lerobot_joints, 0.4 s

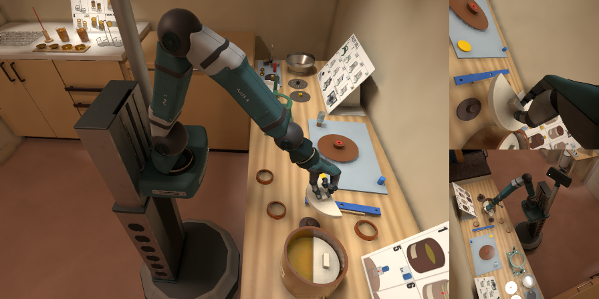R joints 12 9 129 0 -32, 536 -106 216, 9 -34 -93, 97 23 1, 3, tips 15 34 124, 16 60 125, 7 45 63. Torso joints 661. Base. Camera 316 -597 872, -10 71 -70, 99 10 -4
{"j1.pos": 11.9, "j2.pos": 9.4, "j3.pos": 128.5, "j4.pos": -0.3, "j5.pos": -31.9, "grip.pos": 3, "thumb_x.pos": 14.9, "thumb_y.pos": 33.7, "thumb_z.pos": 123.8, "index_x.pos": 16.1, "index_y.pos": 59.6, "index_z.pos": 124.8, "middle_x.pos": 6.6, "middle_y.pos": 44.5, "middle_z.pos": 63.1, "t1.pos": 660.9, "forward.pos": 0.0, "left.pos": 0.0, "turn_left.pos": 0.0}

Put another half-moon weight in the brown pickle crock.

{"j1.pos": 25.3, "j2.pos": 8.9, "j3.pos": 127.5, "j4.pos": 3.3, "j5.pos": -27.1, "grip.pos": 0, "thumb_x.pos": 15.5, "thumb_y.pos": 45.6, "thumb_z.pos": 120.3, "index_x.pos": 17.9, "index_y.pos": 47.2, "index_z.pos": 120.4, "middle_x.pos": 6.6, "middle_y.pos": 44.1, "middle_z.pos": 63.3, "t1.pos": 661.1, "forward.pos": 0.3, "left.pos": 0.0, "turn_left.pos": 0.0}
